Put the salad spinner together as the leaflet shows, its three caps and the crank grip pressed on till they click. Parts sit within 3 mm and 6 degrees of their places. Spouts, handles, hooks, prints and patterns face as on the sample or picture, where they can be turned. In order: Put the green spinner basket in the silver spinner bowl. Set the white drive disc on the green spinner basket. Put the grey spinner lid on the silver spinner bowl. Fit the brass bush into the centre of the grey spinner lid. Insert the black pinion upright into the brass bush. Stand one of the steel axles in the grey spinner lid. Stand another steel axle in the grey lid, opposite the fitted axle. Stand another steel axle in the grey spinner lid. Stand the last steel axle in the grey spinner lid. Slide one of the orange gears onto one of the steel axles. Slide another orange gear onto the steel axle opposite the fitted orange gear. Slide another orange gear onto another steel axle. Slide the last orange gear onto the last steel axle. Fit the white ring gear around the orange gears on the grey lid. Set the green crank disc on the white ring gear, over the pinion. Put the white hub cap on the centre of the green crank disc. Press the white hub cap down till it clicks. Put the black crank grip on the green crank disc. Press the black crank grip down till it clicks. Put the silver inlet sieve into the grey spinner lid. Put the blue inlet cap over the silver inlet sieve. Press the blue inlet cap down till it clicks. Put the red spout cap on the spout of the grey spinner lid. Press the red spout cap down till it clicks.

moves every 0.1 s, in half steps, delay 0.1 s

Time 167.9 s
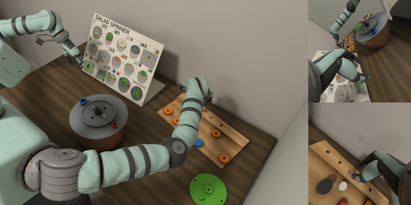C548 R561707432499600500575501567010t513523604i513556605m506536562e520665345 L423680460500600500412500548024t513486604i513436605m506464562e333649462

hold
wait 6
R503514503
R508530507
R506532505
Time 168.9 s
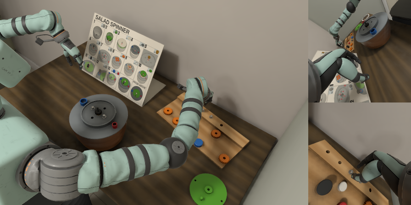C548 R561708432500600500574500567010t513523604i513556605m506536562e519665346 L423680460500600500412500548024t513486604i513436605m506464562e333649462

R502524501
R497512497
R498500496
hold
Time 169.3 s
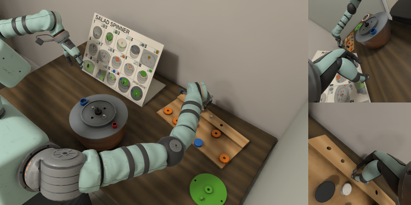C548 R562715433500600500574500567010t513523604i513556605m506536562e518668348 L423680460500600500412500548024t513486604i513436605m506464562e333649462

Rt500502500i500498500
Rt500505500i500496500
hold
Rt499504500i500496500
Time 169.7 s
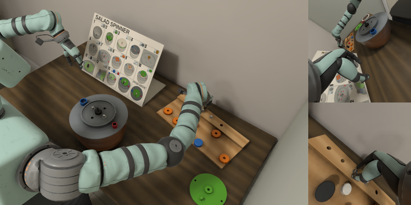C548 R562715433500600500574500567008t513525604i513554605m506536562e518668348 L423680460500600500412500548024t513486604i513436605m506464562e333649462

Rt499504500i500496500
Rt499504500i500496500
Rt500504500i501496500
Rt500499500
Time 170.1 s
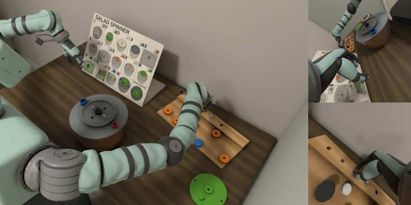C548 R562715433500600500574500567001t513529605i513549605m506536562e518668348 L423680460500600500412500548024t513486604i513436605m506464562e333649462

Rt501504499i501496499
Rm500500498
Rt500507499i500496499
Rm500500497
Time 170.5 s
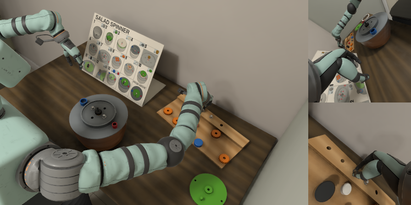C548 R562715433500600500574500567000t513529605i514548605m506536561e518668348 L423680460500600500412500548024t513486604i513436605m506464562e333649462

Rt500505499
Rt501505498m500500498
hold
R498492496501498498500
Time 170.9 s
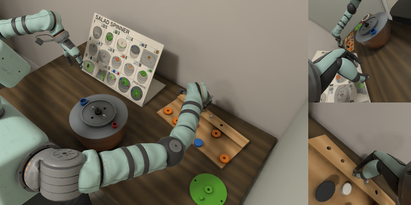C548 R562715433500600500574500567000t512530605i513548606m506536559e518668348 L423680460500600500412500548024t513486604i513436605m506464562e333649462

R495468496501494498500
R487446497500488500500
R455446488500476500500
R423454479500466500500
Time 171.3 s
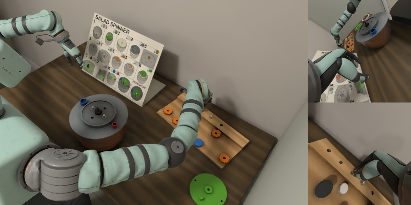C548 R562710433500600500572500569000t513530604i513548606m506536558e519666346 L423680460500600500412500548024t513486604i513436605m506464562e333649462

R409462474499462502500
R403464475499462502500
R400466475499462502500
R400466475499462502500
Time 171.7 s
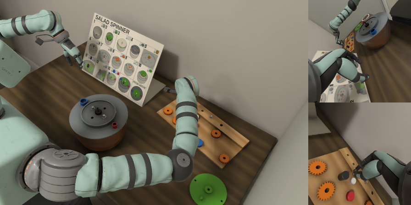C548 R545701429501600500553499585000t513530604i513548606m506536558e523665334 L423680460500600500412500548024t513486604i513436605m506464562e333649462

R400466475500462503500
R400464475500462503500
R400464475499460502500
R400466475497460503500
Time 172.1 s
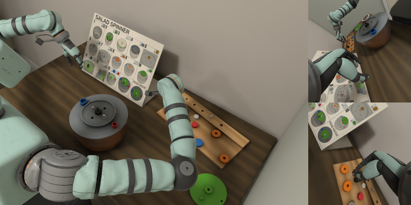C548 R521693423501600501523499597000t513530604i513548606m506536558e525663328 L423680460500600500412500548024t513486604i513436605m506464562e333649462

R400466475497462503500
R400466475499462502500
R400464475500462503500
R400464475500462503500
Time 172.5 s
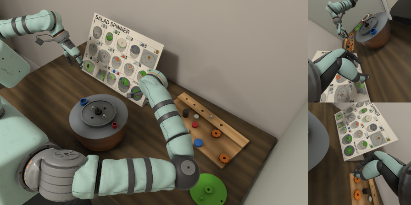C548 R499686418501600500494500600000t513530604i513548606m506536558e525659327 L423680460500600500412500548024t513486604i513436605m506464562e333649462

R400464475499460502500
R399466477499460502500
R400466475499462502500
R403468475499462502500
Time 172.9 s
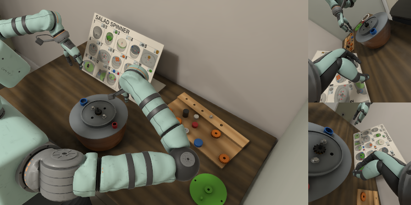C548 R477678413501600500465500594000t513530604i513548606m506536558e525656333 L423680460500600500412500548024t513486604i513436605m506464562e333649462

R422486480500466503500
R446506486500470503500
R472508492499482502500
R491500495499494502500
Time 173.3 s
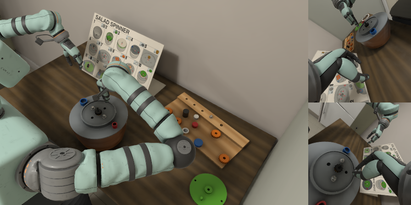C548 R461676409500600500442500582000t513530604i513548606m506536558e523655340 L423680460500600500412500548024t513486604i513436605m506464562e333649462

hold
hold
hold
R500498500
hold
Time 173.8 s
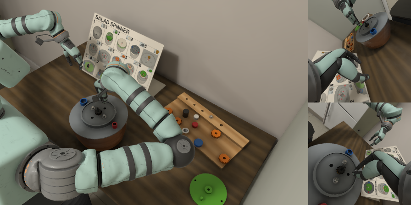C548 R460676408500600499440500580000t513530604i513548606m506536558e523655341 L423680460500600500412500548024t513486604i513436605m506464562e333649462

hold
hold
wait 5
R498512496e497520500
R498524496t500504499i501495498e495532496
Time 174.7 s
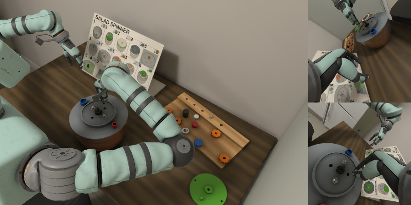C548 R460677409500600500440500580000t513530604i513548606m506536558e523656341 L423680460500600500412500548024t513486604i513436605m506464562e333649462

R501526496
R501520496
R498516496
R497512497
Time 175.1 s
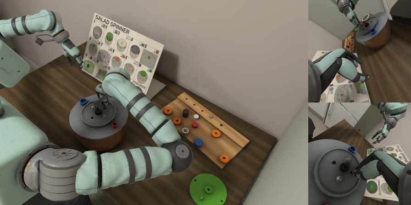C548 R460682408500600500440500580000t512530605i514548605m506536558e522661340 L423680460500600500412500548024t513486604i513436605m506464562e333649462

R498508499
R501506498
R500504497
hold
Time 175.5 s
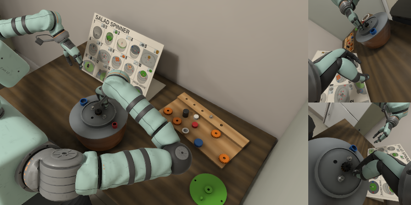C548 R460685408500600500440500580000t512530605i514548605m506536558e522663339 L423680460500600500412500548024t513486604i513436605m506464562e333649462

hold
hold
R501502498t501508498i501492498m500500499
R501506498t502513496i502488496m500500498
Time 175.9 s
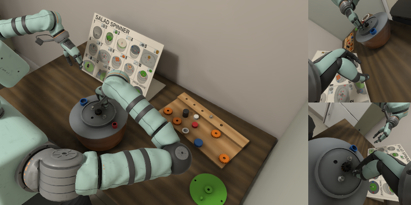C548 R459685408500600500440500580000t512530605i514548605m506536558e522663339 L423680460500600500412500548024t513486604i513436605m506464562e333649462

R500510497m500500497
R501510496i502488495
R503512497m500500498
R501512498
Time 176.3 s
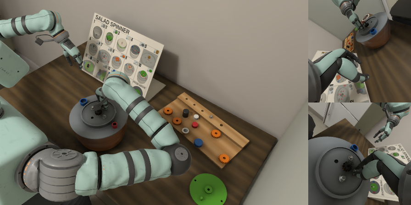C548 R459686408500600500440500580000t512531605i514547605m506537555e522664339 L423680460500600500412500548024t513486604i513436605m506464562e333649462

R501512498
Rt502513496m500501499
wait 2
R501510498t501510497i501491497
R501506498t500503499i500497499
R501502498t500499500i500501500
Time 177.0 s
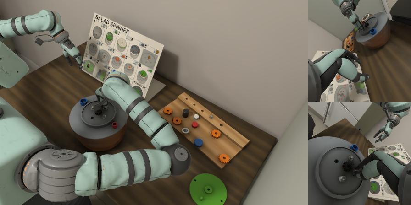C548 R459686408500600500440500580000t512531605i514547605m506538553e522664339 L423680460500600500412500548024t513486604i513436605m506464562e333649462

R501500498t500499500i500501500
Rt500498500i500502500
Rt500498500i500503500
Rt500497500
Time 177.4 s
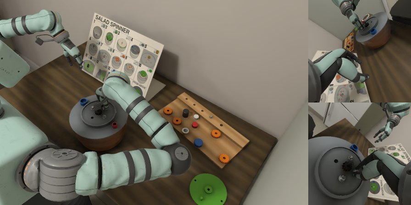C548 R459686408500600499440500580002t512529604i514549605m506538553e522664339 L423680460500600500412500548024t513486604i513436605m506464562e333649462

hold
R503494497t500497500i499502500
R507474498500506500500
R516456500500514500500t500496500i499503500m500499502
R547470504500518500500t500497500i500503500m500499504
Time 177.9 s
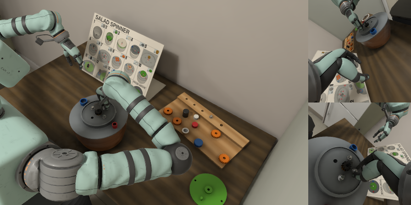C548 R460685408500600499441500581006t512526604i513551605m506538553e522662339 L423680460500600500412500548024t513486604i513436605m506464562e333649462

R581496507500520500500m500498504
R596514508501526498500m499500505
R599518511501534498500i500501500e507514456
R602520511500534500500m500501504e504516461
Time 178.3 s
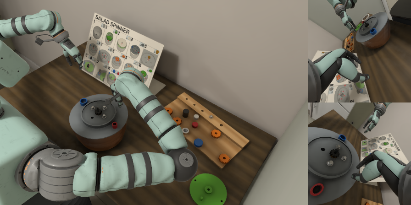C548 R476682410500600500456500590009t512523604i513554605m506536558e525659331 L423680460500600500412500548024t513486604i513436605m506464562e333649462

R602520511501532498500m500500502
R603520512501532498500m500500502
R603522512501532498500
R603522512500532497500
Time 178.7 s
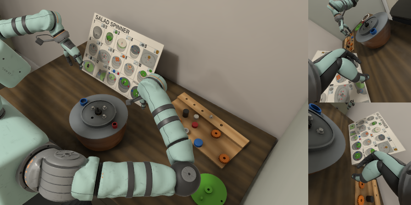C548 R499687413499600500480500598010t512523604i513555605m505536561e526661323 L423680460500600500412500548024t513486604i513436605m506464562e333649462

R604520510500532497500
R604522510501532498500
R603522512501532498500
R603522512501532498500
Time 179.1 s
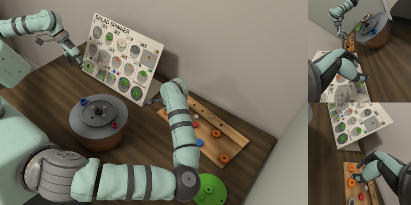C548 R522692416499600500504500600010t512523604i513555605m505536562e525662321 L423680460500600500412500548024t513486604i513436605m506464562e333649462

R602520514501532498500
R603520515500532497500
R605522513500532497500
R602520514500532497500
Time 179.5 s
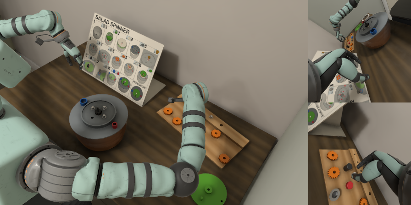C548 R545698419499600500528501596010t512523604i513555605m505536562e525664325 L423680460500600500412500548024t513486604i513436605m506464562e333649462

R597522512500532497500
R575530511503528497500
R547536506503524497500
R521522503500514497500
